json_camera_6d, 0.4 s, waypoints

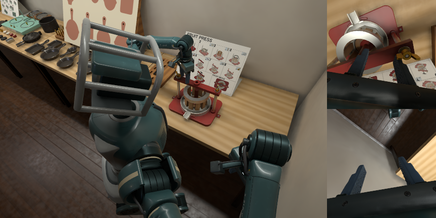R 212 203 512, 8 63 77, -29 -73 62, 69. L 115 -168 1015, 8 63 78, -39 -70 60, 52. Base. Camera 896, -8 -64 -77
{"right": {"position": [0.212, 0.203, 0.512], "rotation": [-0.954, 0.276, -0.119, -0.289, -0.729, 0.621], "gripper": 0.069}, "left": {"position": [0.115, -0.168, 1.015], "rotation": [-0.917, 0.351, -0.191, -0.392, -0.696, 0.602], "gripper": 0.052}, "base": [0.000, 0.000, 0.000]}

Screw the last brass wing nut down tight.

{"right": {"position": [0.212, 0.203, 0.512], "rotation": [-0.954, 0.276, -0.119, -0.289, -0.729, 0.621], "gripper": 0.069}, "left": {"position": [0.088, -0.158, 1.010], "rotation": [-0.847, 0.451, -0.282, -0.526, -0.631, 0.571], "gripper": 0.052}, "base": [0.000, 0.000, 0.000]}
